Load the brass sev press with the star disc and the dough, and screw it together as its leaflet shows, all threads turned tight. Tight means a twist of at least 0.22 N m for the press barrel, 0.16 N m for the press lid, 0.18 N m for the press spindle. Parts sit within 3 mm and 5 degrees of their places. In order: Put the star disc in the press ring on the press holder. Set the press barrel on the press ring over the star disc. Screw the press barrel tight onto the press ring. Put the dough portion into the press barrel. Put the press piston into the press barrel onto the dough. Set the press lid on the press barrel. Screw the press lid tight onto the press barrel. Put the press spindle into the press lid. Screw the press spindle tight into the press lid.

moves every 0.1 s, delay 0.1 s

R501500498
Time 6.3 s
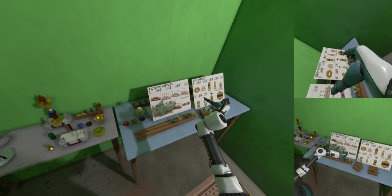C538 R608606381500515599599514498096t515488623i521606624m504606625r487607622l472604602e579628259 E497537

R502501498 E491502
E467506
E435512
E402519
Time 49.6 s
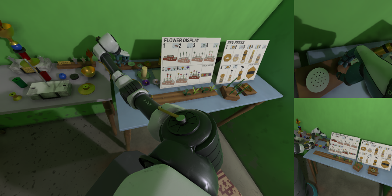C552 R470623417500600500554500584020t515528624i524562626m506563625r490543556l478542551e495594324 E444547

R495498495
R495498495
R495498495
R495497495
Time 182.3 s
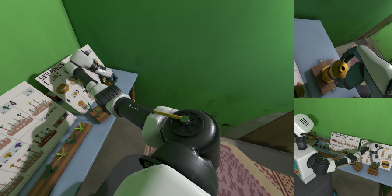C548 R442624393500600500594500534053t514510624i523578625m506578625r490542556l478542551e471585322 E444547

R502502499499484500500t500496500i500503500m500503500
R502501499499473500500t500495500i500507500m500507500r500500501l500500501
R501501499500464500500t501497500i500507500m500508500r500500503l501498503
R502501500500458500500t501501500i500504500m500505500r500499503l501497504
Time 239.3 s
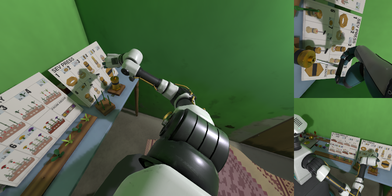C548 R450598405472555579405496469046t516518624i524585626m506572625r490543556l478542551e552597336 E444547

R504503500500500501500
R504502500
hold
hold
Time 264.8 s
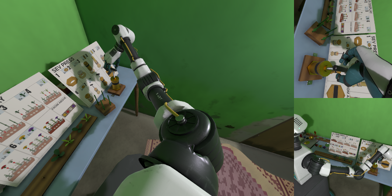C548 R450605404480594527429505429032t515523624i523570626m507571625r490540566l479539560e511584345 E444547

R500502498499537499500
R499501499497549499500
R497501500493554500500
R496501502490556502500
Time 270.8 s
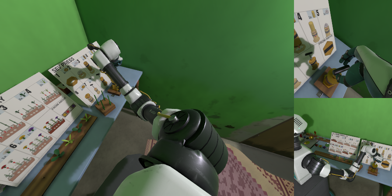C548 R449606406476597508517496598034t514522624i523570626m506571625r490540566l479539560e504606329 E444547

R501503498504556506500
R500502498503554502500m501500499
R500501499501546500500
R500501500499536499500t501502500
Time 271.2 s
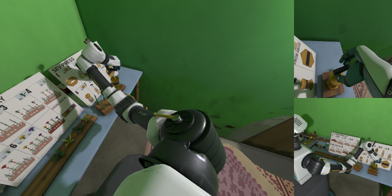C548 R449606406484594530581495559033t514523624i523570626m507571625r490540566l479539560e486602323 E444547

R502501500499516499500
R502500500500496500500m499500501
R504498500500477500500
R504493501499463500500t501501500
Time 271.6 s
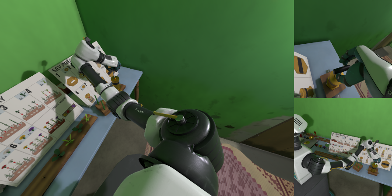C548 R449606406489594532588495547032t515524624i523570626m507571625r490540566l479539560e480595323 E444547

R504490501498453499500t500499500
R503488502496447497500
R502489502495442493500
R500492502496441489500
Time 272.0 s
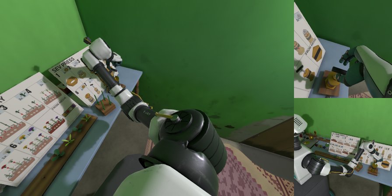C548 R449601406476596515539495592032t515523624i523570626m506571626r490540566l479539560e493604326 E444547

R499496501497440486500
R499499500500441483500
R499501499504440482500
R499502497508440483500
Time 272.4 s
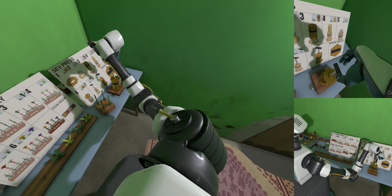C548 R448599405494600499458499591033t515523624i523570626m506571626r490540566l479539560e506601335 E444547

R501502496511441485500
R503502496514441488500
R505503497514442492500
R506505498513441496500
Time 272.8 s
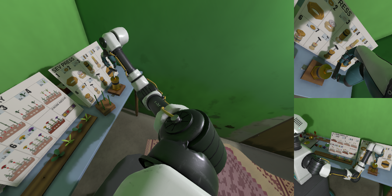C548 R448599404509598518405503530033t515523624i523570626m506571626r490540566l479539560e511596339 E444547

R507508499510442499500
R507511500507444501500
R506513501503449502500
R505514501501459502500
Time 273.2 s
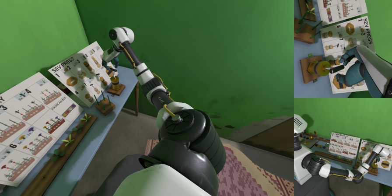C548 R449602404490594532411506454033t515523624i523570626m506571626r490540566l479539560e515590343 E444547

R503513501499473501500
R502510500500496500500
R501505499500518500500
R500503498499537499500
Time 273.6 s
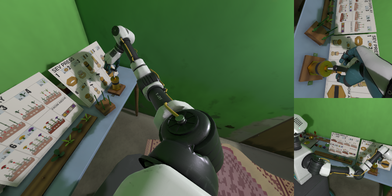C548 R450607404482594528426506433033t515523624i523570626m506571626r490540566l479539560e511585345 E444547

R499501499497549499500
R497501500493555500500
R496501502490557501500
R497501503488558504500
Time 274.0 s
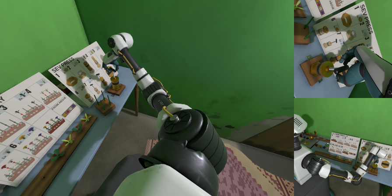C548 R449606404503596527400504494033t515523624i523570626m506571626r490540566l479539560e517595341 E444547

R499500504487557507500m500499499
R502500504486557511500
R503500504487557514500
R504501503490558517500m500499500
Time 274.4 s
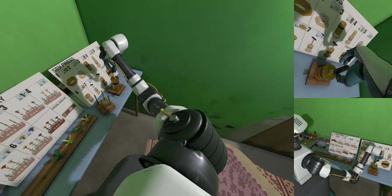C548 R448606405504600504426500567034t515522624i523570626m506571625r490540566l479539560e511600337 E444547

R505501502493558518500t500502500
R505502501497558518500t501502500
R505502500501557516500m500498500
R504503499503557512500t501502500
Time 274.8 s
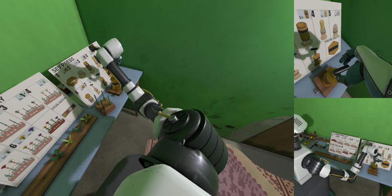C548 R448606405480598503498496600034t514522624i523570626m506571625r490540566l479539560e507605331 E444547

R503503498504557509500
R501503498504556505500
R500503498503553502500
R500502499501545500500
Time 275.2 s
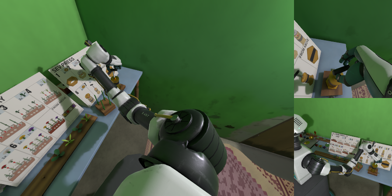C548 R449606406478594524562495578033t515523625i523570626m506570625r490540566l479539560e491605323 E444547

R500502500499536499500t501502500
R502501500499517499500m500501500
R503500499500496500500m500501500
R504497500500476500500
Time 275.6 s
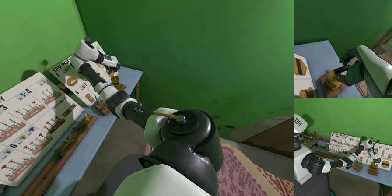C548 R449606406492594532592494540032t515524625i523570626m506570625r490540566l479539560e479594324 E444547

R504493501499462500500
R504490501498454499500t500499500
R503488502496447497500
R501488503495442493500
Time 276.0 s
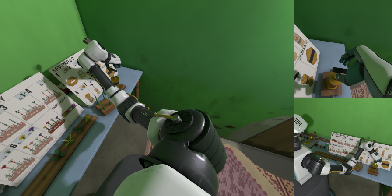C548 R449603406477595522557495582032t515524625i523570626m506571625r490540566l479539560e489604324 E444547

R500492502495440489500
R499496501497440485500
R499499500500440483500
R499501498504442483500
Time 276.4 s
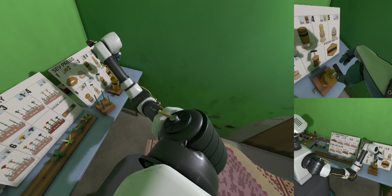C548 R448600405487599500477497597032t515523625i523570626m506571625r490540566l479539560e504602333 E444547

R500502497508441483500
R501502496511440485500
R502502497513441488500
R504503497514441492500
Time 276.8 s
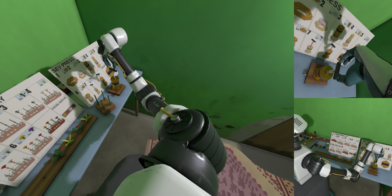C548 R448600404508599511413502549032t515523625i523570626m506571625r490540566l479539560e509597338 E444547

R506505497513441496500
R507508498511442499500
R508511500507444501500
R507513502503448502500
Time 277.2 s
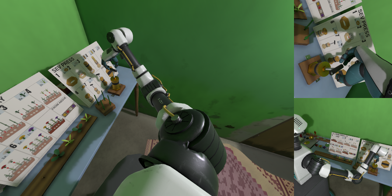C548 R449602404496595532405506471032t515523625i523570626m506571625r490540566l479539560e515593342 E444547

R505514502500460502500
R503514501499471501500
R503509500500485500500
R502504499500494500500
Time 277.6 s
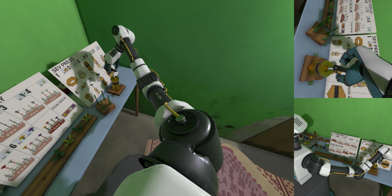C548 R450606404479594526431505427032t515523625i523570626m506571625r490540566l479539560e510584345 E444547

hold
R503501500
hold
R502502500500507500500
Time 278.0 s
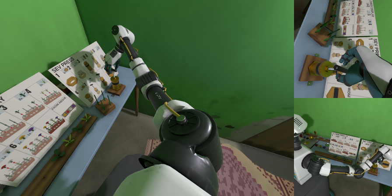C548 R450607404479594526433505426032t515523625i523570626m506571625r490540566l479539560e509583345 E444547

R500502499501518500500
R499502499500531500500
R498502499498544500500
R498501500495552500500
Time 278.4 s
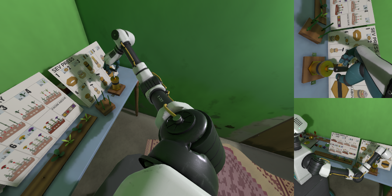C548 R450607404486594530418506443032t515523625i523570626m506571625r490540566l479539560e514589344 E444547

R497501500492556501500
R497501502489557502500
R498501504486558505500
R500500504485558509500
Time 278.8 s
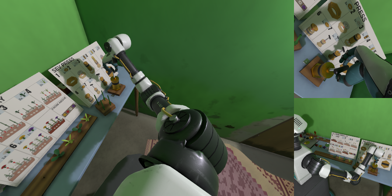C548 R449607404507597523401504514033t515523625i523570626m507571625r490540566l479539560e515598339 E444547

R502500504486558513500
R504501504489557515500m499499500
R505501503492557517500
R505502501495557518500
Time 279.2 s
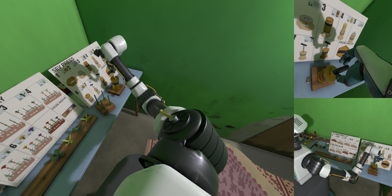C548 R448607405496600499449499586034t515522625i523570626m506571625r490540566l479539560e510602335 E444547

R505502500499557517500t501501499
R504503500502558515500m500498499
R503503499504558512500t501502499
R502502498504556507500
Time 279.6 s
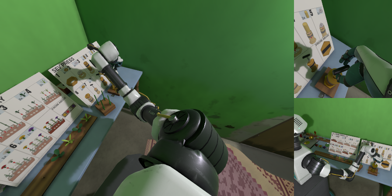C548 R449607406475596511527496596033t515522624i523570626m506571625r490540566l479539560e502607328 E444547

R501502498503555504500
R500502499502551501500m501499500
R500501499500541499500
R501501500499527499500
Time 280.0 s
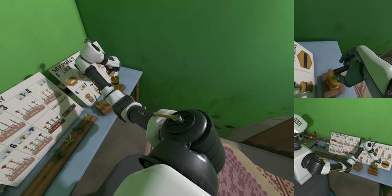C548 R449607406486594531585495553032t515523624i523570626m506570625r490540566l479539560e485601323 E444547

R502501500499507500500t501502501m500501501
R503499500500487500500
R504495500500469500500t501501501
R504491501499457500500
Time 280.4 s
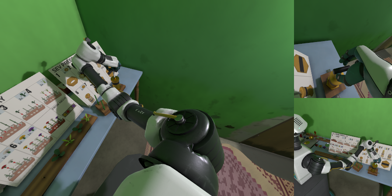C548 R449606406489594532588495547032t515524624i523570626m507571626r490540566l479539560e481597323 E444547

R503489502497449498500t500499500
R502488503496443495500
R501490502495441491500
R500494501496441487500
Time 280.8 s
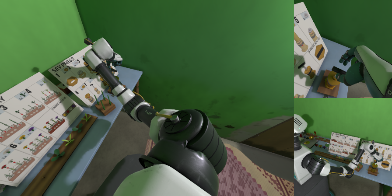C548 R449601406476596512529495595032t515524625i523570626m507571626r490540566l479539560e496605327 E444547

R499498500499441484500t500499500
R498500499502440482500
R499501498506440482500
R500502497509441483500
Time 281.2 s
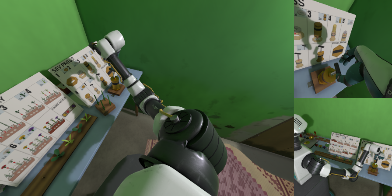C548 R448600405497600499449499586033t515523625i523570626m507571626r490540566l479539560e507600335 E444547

R502502497513441486500
R504503496514440490500
R506504497514441494500
R507506498512441498500
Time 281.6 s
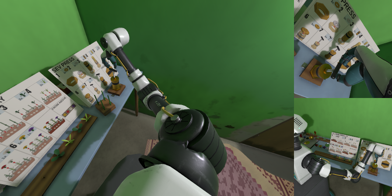C548 R449600404508597521402504520033t515523625i523570626m507571626r490540566l479539560e512596339 E444547

R507510500508444500500
R507512501505446501500
R506513501502453502500
R504514501500464502500
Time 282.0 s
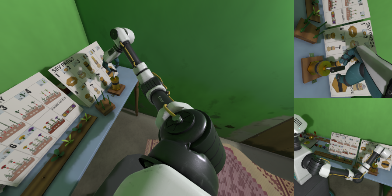C548 R450604404487594531416506447033t515523625i523570626m507571626r490540566l479539560e515590344 E444547

R503512501500478500500
R502507500500490500500
hold
R503501500
